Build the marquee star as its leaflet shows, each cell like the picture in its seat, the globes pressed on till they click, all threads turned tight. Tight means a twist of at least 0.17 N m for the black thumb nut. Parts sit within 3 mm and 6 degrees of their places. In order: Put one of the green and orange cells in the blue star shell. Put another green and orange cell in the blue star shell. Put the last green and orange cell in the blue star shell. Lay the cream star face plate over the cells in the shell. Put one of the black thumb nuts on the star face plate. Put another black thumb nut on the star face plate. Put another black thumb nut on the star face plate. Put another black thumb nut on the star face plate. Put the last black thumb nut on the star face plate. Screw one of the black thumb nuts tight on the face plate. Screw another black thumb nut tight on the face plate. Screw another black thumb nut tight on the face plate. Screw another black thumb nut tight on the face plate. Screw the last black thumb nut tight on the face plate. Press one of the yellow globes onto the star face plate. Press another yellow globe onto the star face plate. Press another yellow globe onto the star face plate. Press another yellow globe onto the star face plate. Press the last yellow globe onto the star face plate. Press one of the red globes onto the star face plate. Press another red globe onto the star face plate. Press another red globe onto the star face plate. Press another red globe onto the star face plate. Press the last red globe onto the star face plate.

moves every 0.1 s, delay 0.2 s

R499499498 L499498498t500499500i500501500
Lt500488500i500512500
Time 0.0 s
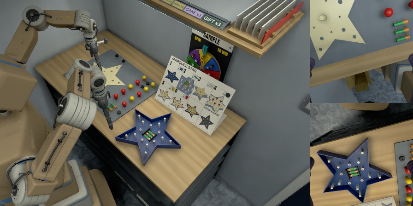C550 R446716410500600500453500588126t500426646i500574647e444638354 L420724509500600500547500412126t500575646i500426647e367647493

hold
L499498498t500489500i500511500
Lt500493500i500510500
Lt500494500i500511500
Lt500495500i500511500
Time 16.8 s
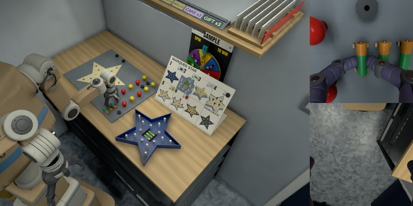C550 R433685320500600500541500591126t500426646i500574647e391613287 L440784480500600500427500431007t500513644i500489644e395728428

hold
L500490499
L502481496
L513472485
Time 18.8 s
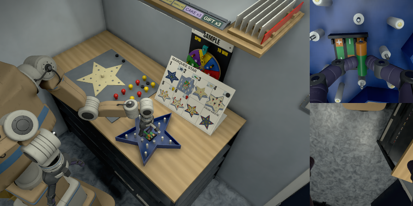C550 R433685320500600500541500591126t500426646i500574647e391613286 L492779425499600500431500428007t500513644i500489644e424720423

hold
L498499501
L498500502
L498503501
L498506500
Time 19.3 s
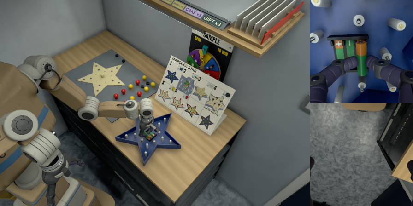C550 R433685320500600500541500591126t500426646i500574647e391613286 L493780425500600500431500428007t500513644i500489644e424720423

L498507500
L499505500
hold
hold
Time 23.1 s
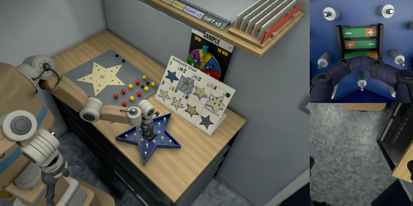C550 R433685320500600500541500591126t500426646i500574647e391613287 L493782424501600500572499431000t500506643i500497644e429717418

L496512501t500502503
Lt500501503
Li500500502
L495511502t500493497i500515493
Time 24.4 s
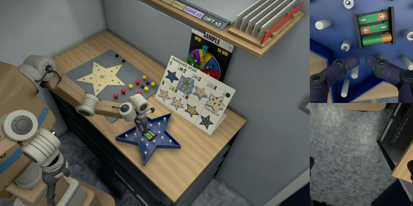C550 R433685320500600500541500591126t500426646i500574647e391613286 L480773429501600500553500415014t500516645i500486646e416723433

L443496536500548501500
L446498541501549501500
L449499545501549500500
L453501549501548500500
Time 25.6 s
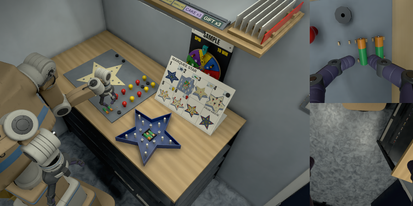C550 R433685320500600500541500591126t500426646i500574647e391613286 L435775475500600500421500438017t500517646i500483646e385728434

hold
L499503499500496500500
L499509498500493500500
L499514498500493500500
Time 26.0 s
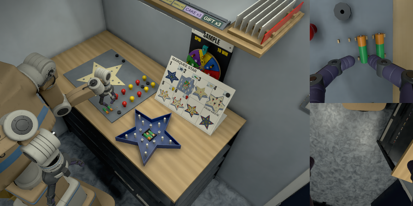C550 R433685320500600500541500591126t500426646i500574647e391613286 L435776475500600500424500436017t500517646i500483646e385728434

L498516498500495500500
L499514499
L499511499t500496500i500504500
L499506500
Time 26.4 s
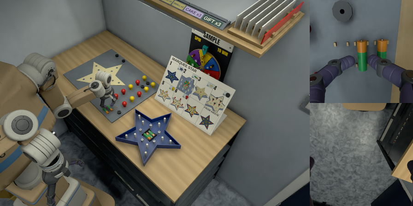C550 R433685320500600500541500591126t500426646i500574647e391613286 L435782474500600500428500431017t500517646i500483646e387728431

Lt500496500i500505500
Lt500501500i500504500
Lt500499500i500501500
Lt500490496i500515494
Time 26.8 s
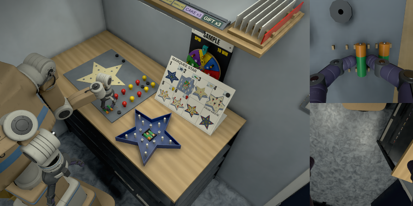C550 R433685320500600500541500591126t500426646i500574647e391613287 L435783475500600500427500431012t500515646i500486647e387728430

Lt500479490i500527485
L498499499t500474486i500535478
L499491499
L503481497
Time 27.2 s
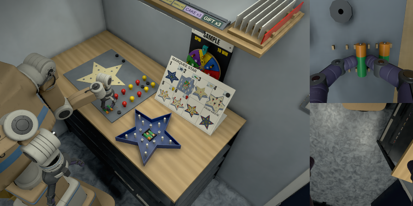C550 R433685320500600500541500591126t500426646i500574647e391613287 L435783474500600500427500431007t500512645i500488646e387728430

L516472488
L530470479500499499500
L543475470
L552481464
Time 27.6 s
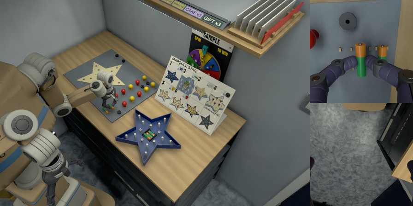C550 R433685320500600500541500591126t500426646i500574647e391613286 L441775470500600500428500431007t500512645i500488646e387728435

L556488461500499500500
L556493461
L556496461499498499500
L557498461
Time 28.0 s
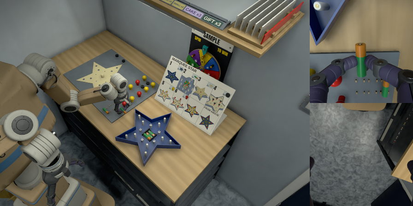C550 R434685320500600500541500591126t500426646i500574647e391613286 L466770453499600501429500430007t500512645i500488646e401726439

L557501462
L556504462499499499500
L551508465
L541512471
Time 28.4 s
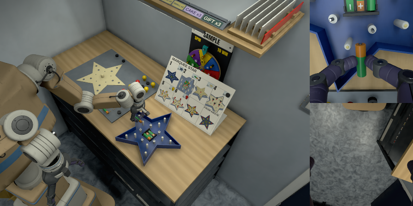C550 R434685320500600500541500591126t500426646i500574647e391613286 L489772438499600500430499428007t500512645i500488646e422721431

L526515480
L512515489
L503509496
hold
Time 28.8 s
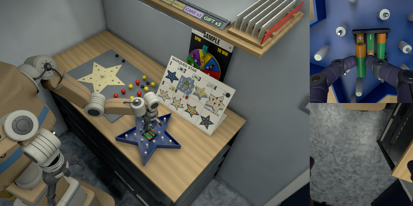C550 R434685320500600500541500591126t500426646i500574647e391613286 L499777431499600500430499428007t500512645i500488646e432715424

hold
hold
L498500499500499499500
L497502500
L497504500501499500500
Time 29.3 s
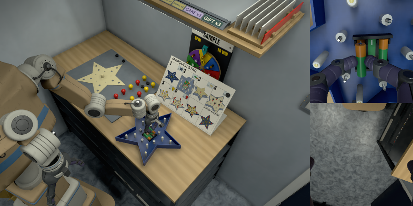C550 R433685320500600500541500591126t500426646i500574647e391613286 L499779431500600500431500428007t500512645i500488646e432715423

L498506500
L499506499500500500500
L499505499
hold
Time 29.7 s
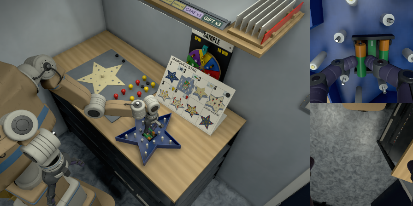C550 R433685320500600500541500591126t500426646i500574647e391613286 L499781431500600500431500427007t500512645i500488646e433715422

L498500500
hold
hold
Lt500488494i500519491
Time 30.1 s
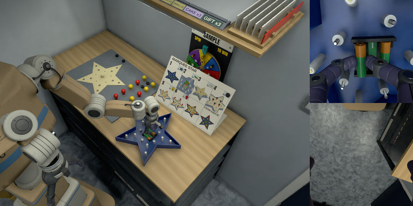C550 R433685320500600500541500591126t500426646i500574647e391613287 L499782431500600500431500428008t500512645i500488646e433715422

Lt500499500i500501500
Lt500502500i500498500
Lt500502500i500498500
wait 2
L498495500500506500500
L498489501500516500500
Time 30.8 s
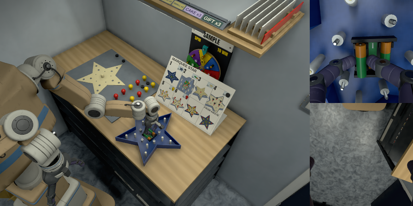C550 R434685320500600500541500591126t500426646i500574647e391613286 L499783431500600500431500428013t500515645i500485646e433715422

L498486501500529500500t500495498i500509497
L498487501500542500500t500480490i500530484
L498490500500553500500t500468480i500545466
L498493500500556500500t500502503i500497504
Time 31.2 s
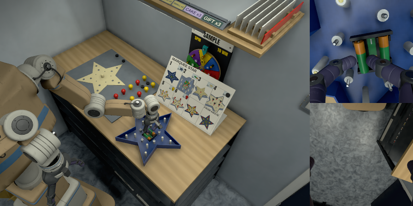C550 R433685320500600500541500591126t500426646i500574647e391613286 L499779431500600500413500451006t500512644i500489645e431716424

L498496500500556500500i500495505
L498498500500556500500t500503504i500496505
L499499499500550500500t500498502i500501502
L499501499500539500500t500496501i500504501
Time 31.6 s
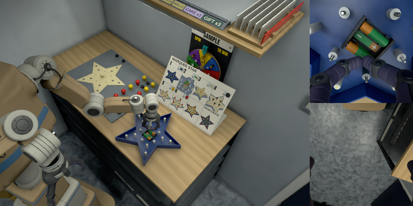C550 R433685320500600500541500591126t500426646i500574647e391613286 L499778432500600500404500526000t500510645i500493645e430717426

L499503499500524500500t500495500
L498506500500511500500t500484492i500522488
L498510500t500471481i500540470
L497513500t500463472i500548455
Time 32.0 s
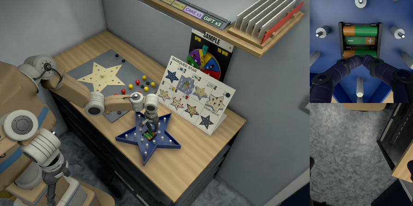C550 R433685320500600500541500591126t500426646i500574647e391613286 L499778431500600501427500569000t500508647i500494647e431716427

L498514499t500462469i500549451
L497513499t500463470i500549452
L497514499
L497513499t500464472
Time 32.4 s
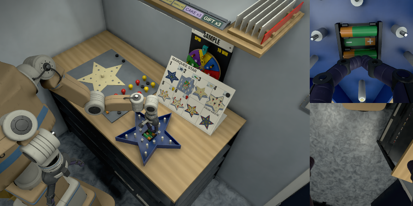C550 R433685320500600500541500591126t500426646i500574647e391613287 L499781432501600501428500569000t500504644i500496645e432715428

hold
L497513499
hold
L497513499499499500500
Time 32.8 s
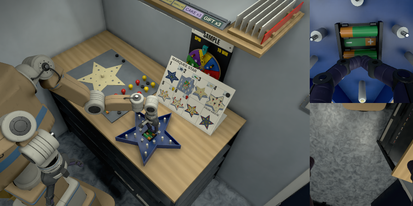C550 R433685320500600500541500591126t500426646i500574647e391613287 L499781432500600501428500569000t500505644i500496645e432715428

hold
hold
L497505499
L496497499t500464473i500549454
L496489499500498500500t500474482i500539469
